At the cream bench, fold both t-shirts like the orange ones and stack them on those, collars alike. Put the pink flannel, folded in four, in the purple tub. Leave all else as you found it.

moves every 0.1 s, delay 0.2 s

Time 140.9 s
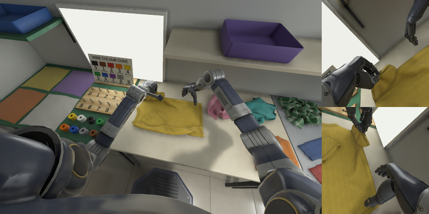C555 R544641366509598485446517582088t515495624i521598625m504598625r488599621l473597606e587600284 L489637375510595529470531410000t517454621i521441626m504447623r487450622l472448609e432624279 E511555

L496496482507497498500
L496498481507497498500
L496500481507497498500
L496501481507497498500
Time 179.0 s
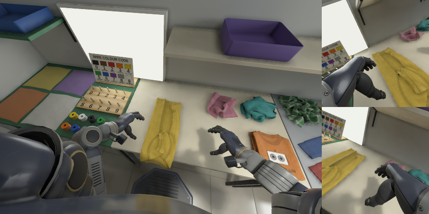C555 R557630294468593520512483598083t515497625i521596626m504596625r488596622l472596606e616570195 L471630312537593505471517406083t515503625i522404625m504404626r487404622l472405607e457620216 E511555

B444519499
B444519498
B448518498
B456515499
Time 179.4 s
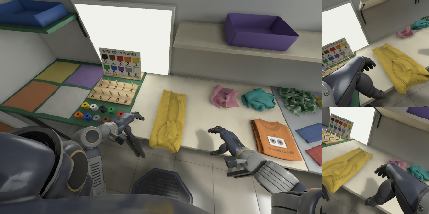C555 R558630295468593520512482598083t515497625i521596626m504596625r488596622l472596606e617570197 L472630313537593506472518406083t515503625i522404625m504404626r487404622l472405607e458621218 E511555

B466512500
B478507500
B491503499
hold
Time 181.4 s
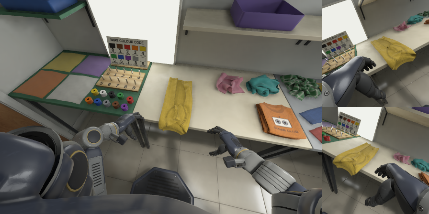C555 R558632295468593520512483598083t515497625i521596626m504596625r488596622l472596606e616572197 L472632313537593506472517406083t515503625i522404625m504404626r487404622l472405607e458620217 E511555

R499519500e500519500 L500519500e500521501
R500513500e502515502 L500514500e500522504
R499505500e502506501 L499506499e500515504
hold
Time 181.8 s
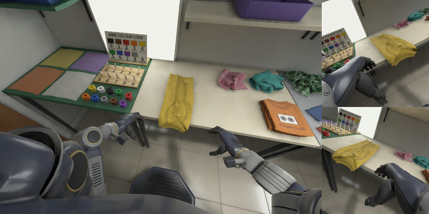C555 R558632295468593520512483598083t515497625i521596626m504596625r488596622l472596606e616572197 L472632313537593506472517406083t515503625i522404625m504404626r487404622l472405607e458620217 E511555

R499500499
hold
hold
E498500
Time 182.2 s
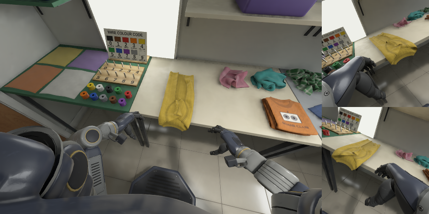C555 R558630295468593520512483598083t515497625i521596626m504596625r488596622l472596606e617570197 L472630313537593506472517406083t515503625i522404625m504404626r487404622l472405607e458621218 E511555

E485496
E465491
E453488
E460490
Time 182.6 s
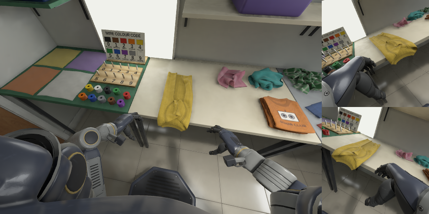C554 R556630297467593519508483598083t515497625i521596626m504596625r488596622l472596606e618570201 L469630312537593507475517405083t515503625i522404625m504404626r487404622l472405607e459621217 E509554

hold
hold
hold
hold
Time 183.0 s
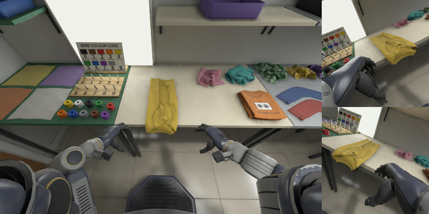C552 R545631304465593514493483598083t515497625i521596626m504596625r488596622l472596606e621571219 L457631305536593513490517402083t515503625i522404625m504404626r487404622l472405607e462622210 E500552

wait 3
B494500500
B480501501
B464501501
B455502501
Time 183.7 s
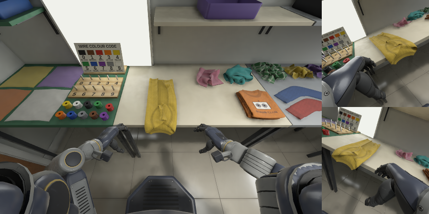C552 R545631304465593513492483598083t515497625i521596626m504596625r488596622l472596606e622571219 L457631305535593513490517402083t515503625i522404625m504404626r487404622l472405607e462621209 E500552

B455502501
B463501501
B479500501
R500502505
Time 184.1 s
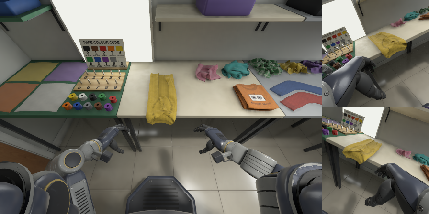C552 R545631304465593514492482598083t515497625i521596626m504596625r488596622l472596606e621571220 L457630305535593513490518402083t515503625i522404625m504404626r487404622l472405607e462621211 E500552

hold
hold
hold
hold
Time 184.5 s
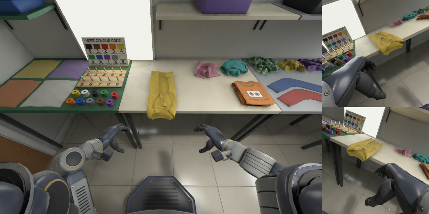C552 R545631305465593514492483598083t515497625i521596626m504596625r488596622l472596606e622571220 L457631305535593513490517402083t515503625i522404625m504404626r487404622l472405607e461622210 E500552

hold
hold
hold
R500500505502500501500 L499501505501500498500t500501500
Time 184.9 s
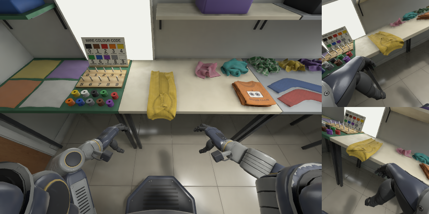C552 R545631304465593514492483598083t515497625i521596626m504596625r488596622l472596606e622571220 L457631305535593513490517402083t515503625i522404625m504404626r487404622l472405607e462622210 E500552

R500501510503500503500t500505501i500498500m500499500r500499500l500499500e501504502 L500501510503500497500t501496501i499502501m500501500r500501500l500499500
R500502515505500505500t500502500e500507503 L500501516506500496500t500498500i499501500
R500502520507500506500t500504500r500498500 L500503520507500494500t500495501i500503500r500502500l500501500
R499503525509500507500t500500499i500499500m500498500r500498500 L501503524508500492500t500500499i500500499m500502500
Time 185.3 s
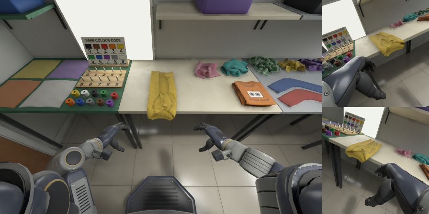C552 R545631307463591516493480598082t515498625i521595626m504596625r488596622l473596607e622572220 L457631307538591515491520402083t515503625i521405626m504405626r487404622l472404607e461622211 E500552

R499503528510499508500t500501500i500498500r500497500l499502499 L502504527510500491500t500497500i500501500r500502500l500502501
R499503528511499508500t500506501i500495501m500496500r500498500 L502504528511501491500t500488501i500505501m500504500
R499504526511499508500t500502500i500499500m500499500r500498500l499501500 L502504526511501492500t500499500i500501500m500500499r500503500l500502501
R498503524511498508500t500506500i500499500m500499500 L502503524511501492500t500496500i500504500m500502500
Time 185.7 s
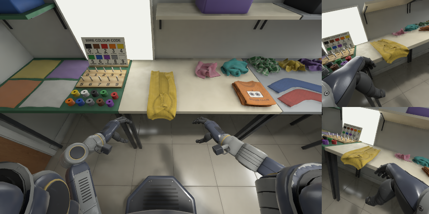C552 R544632318453584526495468594077t515501624i521593626m504594625r488594622l473592608e620580222 L458632318547584525493532406078t515499625i521406625m504406625r487406622l472405607e460625215 E500552

R498503522512498508500t500497499i500503499r500498500l500501500 L503504521511502492500t500505499i500500499m500502500r500503500l500502501
R498503519512497508500t500502500i500499500m500497500r500498500 L503504519512503492500t500500499i500501500
R497503517513497508500t500499500i500498500r500497500l500499501 L503504517513503492500t501490500i500505500m500505500r500502500l500502501
R496503516514496508500t500503500i500499500m500499500 L503504515514504492500t501500500i500502500m500501500
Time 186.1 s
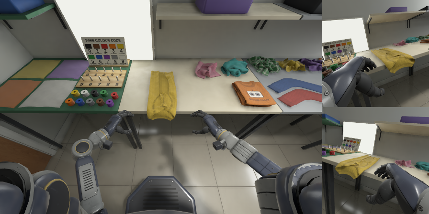C552 R543634329443572538497452588071t515506625i521592626m504592625r488592622l472592608e615592224 L460634329558573537496548412070t515494625i521411626m504409625r487409622l472408608e458627220 E500552

R496503515515495508500t500507500i500497500m500499500r500497500l500498501 L502504514515505492500t500493500i500506500m500504500r500502500l500502501
R494503514515495507500t500499500i500501500 L503504514516505492500t499504499i500499500m500501500
R492504513515495507500t500503500i500497500m500497500r500498500l500499500 L504504513516505493500t499501499i500501500m500502500r500503500l500502500
R492503512515494506500t500499500m500497500 L504504513515506494500i500499500
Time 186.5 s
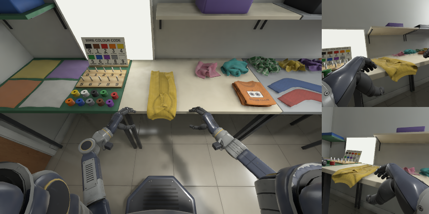C552 R542634337432556547499434575067t515508625i521590626m504590625r488589622l473589609e609603227 L462635337569556546497565424063t516491625i521414626m504412625r487411622l472410609e455629226 E500552

R491502512515494505500t500502500i500499500m500499500r500498500l500498500 L504503512514506494500i500499500r500502500l500501500
R489502512513495505500t500507500i500497500m500498500l500499500 L506503512513505495500t500499500i500501500m500501500
R488502512511495504500t499500500i500500499m500499500 L507502512511504496500i500499500r500501500l500501500
R487502511508496503500t500504500i500497500m500498500 L509501512508504497500t501494500i500502500m500501500
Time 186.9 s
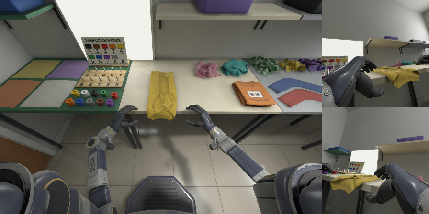C552 R538635343423538552499419559064t515509625i521588626m504587625r488586622l473588609e602612236 L464636343578538550499581441063t515492624i521414626m504414625r487414622l472412609e451631235 E500552

R486501511505498502500t500497500 L511501511505503499500t500499500m500501500
R485499510503499501500 L513501510503501500500
R484498508m500499500 L515500508
R485498506 L515499505
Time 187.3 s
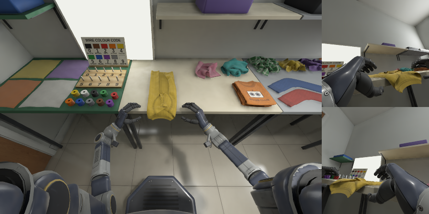C552 R532636348419527551501412548058t515512625i521585625m504585625r488585622l473587609e596617245 L468637349582528550500588452059t515489624i521415626m504415625r487415622l472413609e447632242 E500552

R488498504 L512498503
L507499501
R498499500
hold
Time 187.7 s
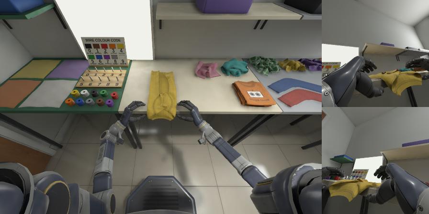C552 R526636351418527551500412547060t515510625i521585626m504585625r488585622l473587609e593619249 L475637352582527550500588453060t515490624i521416626m504415625r487415622l472413609e447632244 E500552

hold
R497500499 L502499499
R495499499 L505499500
R492499500 L507499500
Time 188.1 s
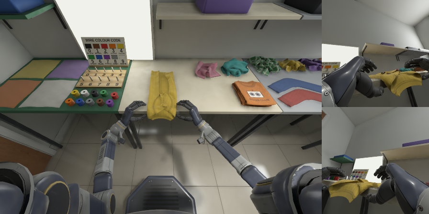C552 R526636352418527551501412547060t515510625i521585626m504585625r488585622l473587609e593619249 L475637352582527550500588453060t515490624i521416626m504415625r487415622l472413609e447632244 E500552

R491499500 L508499500
R489499500 L510499499
R489498500 L510499499
R491498500 L509499499
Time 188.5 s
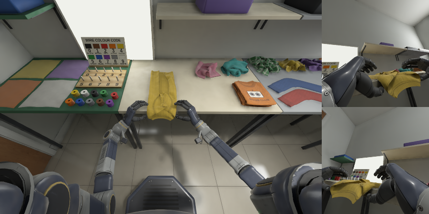C552 R522636352418527551500412547060t515510625i521585626m504585625r488585622l473587609e592620249 L479636352582527550500588453060t515490624i521416626m504415625r487415622l472413609e447632243 E500552

R494498500t500499500r500498500l500499500 L507499499t500499500r500502500l500502500
R496496499t500504500i500498500m500498500 L504496499t500495500i500502500m500501500r500506500l500506500
R497493499t500502500i500497500m500497500r500497500l500497500 L502493499t500497500i500503500m500503500r500503500l500503500
R498491499t500503500i500496500m500496500r500496500l500496500 L501491499t500496500i500502500m500502500r500504500l500503500
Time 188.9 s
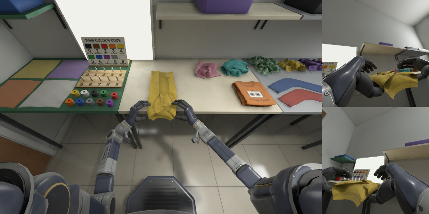C552 R519635352418527551501412547060t515509625i521585626m504585625r488584622l473586609e590621250 L482636352582527550500588453060t515490624i521416626m504415625r487416622l472414609e447632242 E500552

R499490499t500502500i500499500m500499500r500494500l500494500 L501489499t501490499i500505499m500504499r500503500l500503500
R500492500t500510499i500495500m500497500r500495500l500495500 L500489499t500496500i500505500m500505500r500504500
R500494501t500503500i500495500m500495500r500496500l500496500 L500492499t500497500i500505500m500505500r500504500l500503500
R499495501t500504500i500495500 L500495499i500504500m500504500l500502500
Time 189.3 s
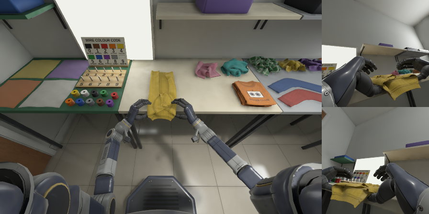C552 R518631352418527551500412547053t515513625i521581626m504581625r488579622l473581609e591621249 L483632352582527550500588453048t515482624i521420625m504419625r487421622l472420609e447632242 E500552

Rt500502500m500499500r500496500l500496500 L500497499t500497500i500502500m500501500r500504500l500504500
Rt500511498i500495499m500498499r500495500l500496500 L500498499t500489499i500505500m500502500r500504500l500504500
R500499499t500503500i500497500m500498500l500496500 L500498499t500498500i500501500m500501500r500504500l500504500
Rt500498500i501500500r500502500l500502500 Lt500503500i500499500m500502500r500498500l500498500
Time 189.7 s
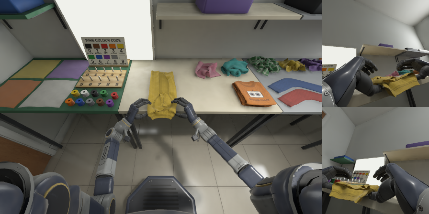C552 R518630353418527551500412547043t515519625i521576626m504577625r488575622l473576609e591620250 L483630352582527550499588453041t515480624i521425625m504423625r487425622l472423609e447632241 E500552

Ri500502500 Lt500506501m500501500
Li500499500
hold
Rt500502500i500498500m500498500r500498500l500498500 Lt500498500i500503500m500502500r500502500l500502500
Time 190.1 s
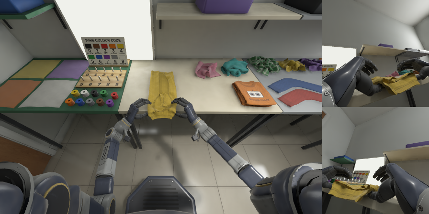C552 R518630353418527551501412547041t515519624i521575625m504575625r488575622l473577609e591620250 L483630352582527550500588453041t515481624i521425625m504425625r487425622l472423609e447632241 E500552

R500501499t500506500r500494500l500494500 L500501498t500494499m500501500r500506500l500506500
R500502498t500503500i500498500m500497500r500497500l500498500 L500502498t500496500i500503500m500503500r500504500l500503500
R500502498t500503500i500499500m500499500r500495500l500495500 L500502498t500497500m500501500r500505500l500505500
R500502498t500508498i500495499m500497499r500496500l500496500 L499502498t501492498i500504499m500503499
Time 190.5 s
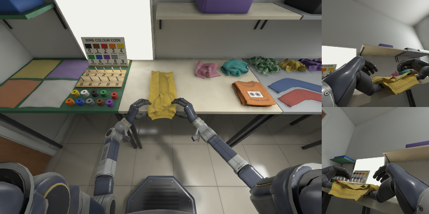C552 R518630353418527551501412547036t515522624i521573625m504573625r488572622l473573609e591620250 L483631352582527550500588453036t515478624i521427625m504426625r487428622l472426609e447632241 E500552

R499502497t500504500i500496500m500495500l500497500 L499502498t500497500i500504500m500504500
R499502497t500503500i500496500r500496500l500496500 L500502498t500497500i500504500r500504500l501504500
R500502498t500501501i500498501m500496500 L500502498i500503501m500503501
R500502498t500502500i500496500m500495500r500496500l500495500 L500502497t499498500i500504500m500504500r500505500l500505500
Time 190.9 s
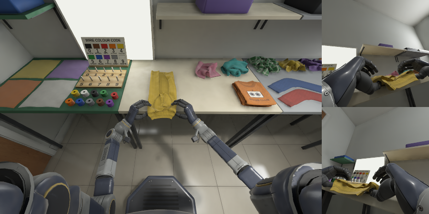C552 R518631352418527551501412547027t515527624i521569625m504569625r488568622l472570609e591621249 L483632351582527550500588453027t516473624i521431625m504430625r487432622l472430609e447631241 E500552

R500502498t500503500i500496500m500495500 L500502498t499497500i500505500m500505500
R500502498t500504500i500495500m500495500r500495500l500495500 L499502498i500506500m500505500r500505500l500505500
R500502498i500496500m500496500l500497500 L500502498t500497500i500505500m500505500
R499502497t500503500i500495500m500495500r500495500l500495500 L500502498t500497500i500505500m500505500r500505500l500505500
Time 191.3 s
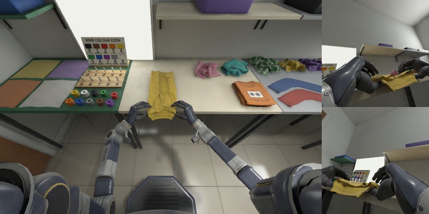C552 R518633352418527551501412547020t515529624i521565625m504563625r488563622l472565609e591621249 L483633351582527550500588453020t515471624i521436625m504435625r487437622l472435609e447631240 E500552

R499502497t499504500i500495500 L500502498t500497500i500504500m500505500
R500501498i500495500 L500502498t500497500m500504500
Rt500502500i500499500r500498500 L499501498t500496500
R500500499t501508498i500496499m500497499r500494500l500495500
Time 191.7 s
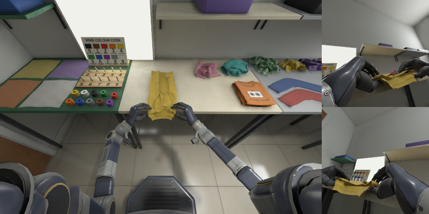C552 R518634351418527551501412547010t515534624i521559625m504558625r488558622l472559609e590621248 L483634350582527550500588453011t515467624i521442626m504441625r487442622l472440609e447631240 E500552

Rt502515495i500492497m500495498 Lt501494498i500505498m500502499r500506500l500506500
Rt502518494i500490497m500494498 Lt502487495i500510497m500505498r500507500l500507500
Rt501513495i499492497r500498500l501498500 Lt502485495i500510497m500505498
Rt501511496i499493498r500498500 Lt501487496
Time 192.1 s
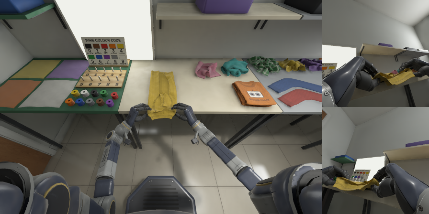C552 R518634351418527551500412547001t516539623i521556625m504555624r488553622l472555610e590621248 L483634350582527550500588453003t515463623i521445625m504443625r487445622l472444609e447631240 E500552

Rt501510497m500497499l500498500 Lt501487495
Rt502516493i500490496m500495498 Lt501483493i499511495m500505498r500502499l500501500
Rt502518493i500489496r500499500
Rm500494498r500498500l500499500 Lt501482493
hold
Li498512496
Ri498488496l500499500 Lm501505498l501501500
hold
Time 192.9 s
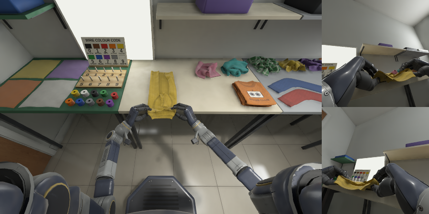C552 R518634351418527551501412547000t516540623i522556625m504553625r488550622l472552610e590621248 L483634350582527550500588453001t516461623i522446625m504445625r487450622l472448609e447631240 E500552

Rt501519493 Li499513495m501506498r500502500
Rt502519492i500488495m501495498r500498499 Lt502481493l500501500
Rt502520492l501499500
Rm501494498
Lt502480492l500501500
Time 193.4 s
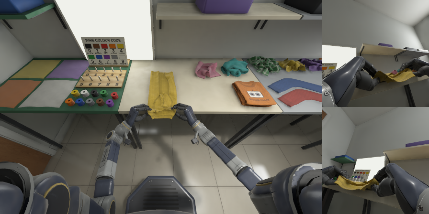C552 R518634351418527551500412547000t516540624i521555626m504553625r488549622l472551610e590621248 L483634350582527550500588453001t515462624i520446626m505446625r487451622l473450609e447631240 E500552

R500498497m500494497 L500498497r501501500
R501496494 L500496494
R501493490499500500500 L499493490499500500500
R501490487498500500500 L498490487
R501487484498500500500 L498487484498500499500
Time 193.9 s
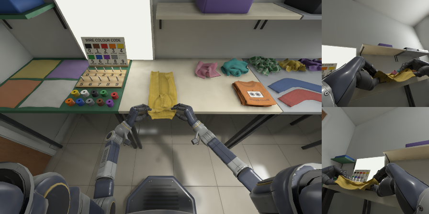C552 R518633350418527551501412547000t516540624i522555626m504552625r488549622l473550610e591621247 L483633349582527550500588453001t515462624i520446626m505446625r488451622l472451609e448631238 E500552

R501484481497500500500 L499484481496500499500
R500482479496500500500 L499482480495500500500
R500481479494499500500 L499481479495500500500
R500481479493499500500 L500481479494501500500
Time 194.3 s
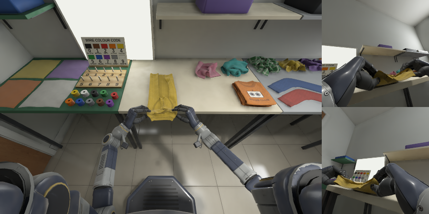C552 R519628343419529550501414550000t516540624i522555626m504552625r488548621l473550610e594618240 L483628342582529549500586449001t515462624i520446626m505446625r488452622l472451609e450630231 E500552

R500481480493500500500 L500480481493501500500
R499479484492500500500 L499479484492500500500
R499478487492499500500 L500478487491500500500
R499477490491499500500 L500477490491500500500
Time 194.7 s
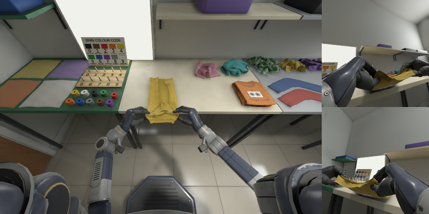C552 R519620335418534547501419559000t516539624i522555626m504552625r488548621l473550610e600613232 L482620334582534546499581441001t515462624i520446626m505446625r488452622l472451609e453628222 E500552

R500476493490500500500 L500477492490500499500
R500474494490500500500 L500475494489500499500
R499473495489500500500 L500473495489501500500
R499475496489500500500 L499474496489500500500
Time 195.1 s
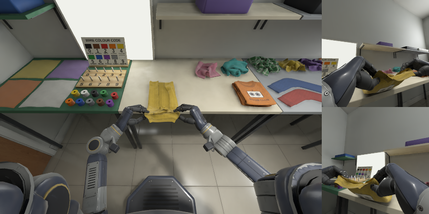C552 R519610330418540541500428570000t516539624i522555625m504552625r488548621l473550610e607606231 L482611329582540541500572430001t515462624i520446626m505446625r488452622l472451609e453627218 E500552

R499478497490500500500 L499478497490500500500
R500482498492501500500 L499482498492500500500
R500486499494501500500 L499486499494500499500
R499491499 L500491499496500499500
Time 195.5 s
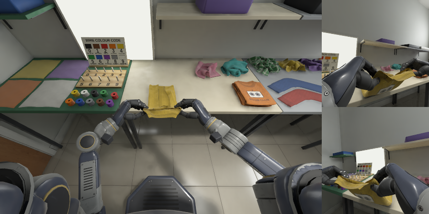C552 R518600328418546534500441580000t516539624i522555625m504552625r488548621l473550610e614598235 L482600327582546534499560420001t515462624i520446626m505446625r488452622l472451609e451628223 E500552

R499496499499500500500
hold
hold
hold
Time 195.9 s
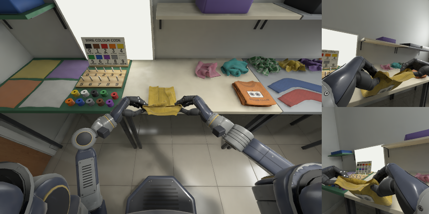C552 R518596328418548532501446584000t516539624i522555625m504552625r488548621l473550610e616595237 L482596327582548531500554416001t515462624i520446626m505446625r488452622l472451609e451629226 E500552

hold
hold
hold
hold
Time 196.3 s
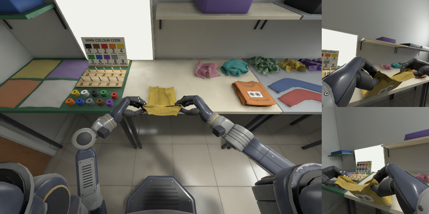C552 R518596328418548532501446584000t516539624i522555625m504552625r488548621l473550610e616595237 L482596327582548531499554416001t515462624i520446626m505446625r488452622l472451609e450629226 E500552

L499499499
hold
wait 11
Re498504498
Re496506497
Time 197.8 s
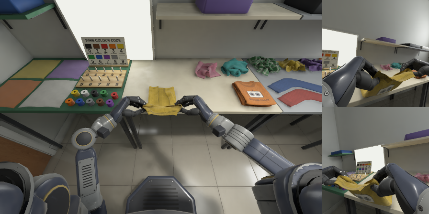C552 R518596328418548532501446584000t516539624i522555625m504552625r488548621l473550610e616595237 L482596327582548531500555416001t515462624i520446626m505446625r488452622l472451609e450629227 E500552

R499498499e496505497
R499494499499500500500e498502500 L499495500499500500500
R499489499497500500500e501500505 L499489500497500500500
R498483500495500500500e503498511 L498483500495500500500
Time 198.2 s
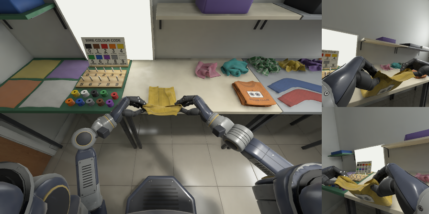C552 R518596328418548532501446584000t516539624i522555625m504552625r488548621l473550610e615597236 L482596327582548530499554416001t515462624i520446626m505446625r488452622l472451609e451630227 E500552

R498479501493500500500e504496516 L498479501493500500500
R498481502491500500500e505493519 L498480502491500500500
R499486504490500500500e506490522 L498485504489500500500
R499492511489500500500e507486528 L499492511488500500500
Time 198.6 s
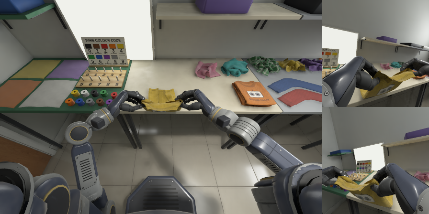C552 R518589329418551527501453588000t516539624i522555625m504552625r488548621l473550610e616596240 L482589328582550526499547412001t515462624i520446626m505446625r488452622l472451609e449631236 E500552

R499497520488500500500e506482534 L499498520488500500500
R499500527487500500500 L499501527488500500500
R500502530487500500500 L500502529487500501500
R500503528488500501500 L500503528487500501500
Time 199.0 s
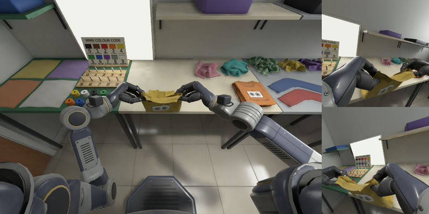C552 R518586335418555518500470595000t516540624i522555625m504552625r488548621l473550610e619590253 L482586334582554517500530405001t515462624i520446626m505446625r488452622l472451609e445631254 E500552

R500504525488501500500 L499504526488500500500
R500507524488501500500 L499507524488500500500
R500509524488500500500e495483526 L500509523488500500500
R500509521489500500500 L500509521489499500500
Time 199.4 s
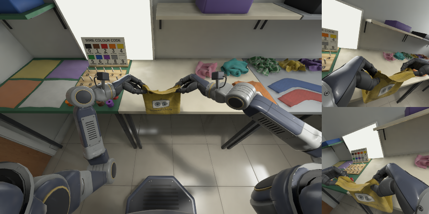C552 R518588347418557507501489599000t516540624i522555625m504552625r488548621l473550610e619580267 L482589346582557505499511401001t515462624i520446626m505446625r488452622l472451609e443627270 E500552

R500508518491500500500 L499509518491499500500
R500507513493500500500 L499507513493500500500
R500505508495500500500 L500505508495500500500
R499503504 L500503504i500513495
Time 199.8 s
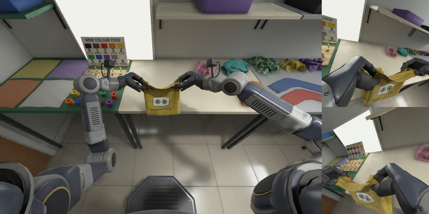C552 R518592355418557497500505600000t516540624i522555625m504552625r488548621l473550610e617575276 L482593355582557496499495400001t515462624i520446626m505446625r488452622l472451609e442623279 E500552

hold
R500500499500501499500
R500499499 L499499498500500500500m500506498
R500499499500500500500
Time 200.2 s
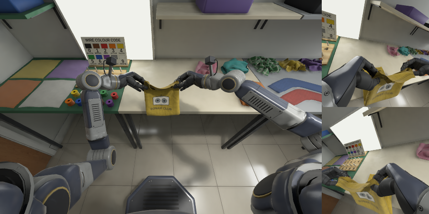C552 R518594357418557496500508600000t516540624i522555625m504552625r488548621l473550610e616575279 L482594357582557495499492400001t515462624i522446626m505446625r488452622l472451609e441621281 E500552

Li498513495r500501500
Lm500506497
hold
Li499514495m500506497
hold
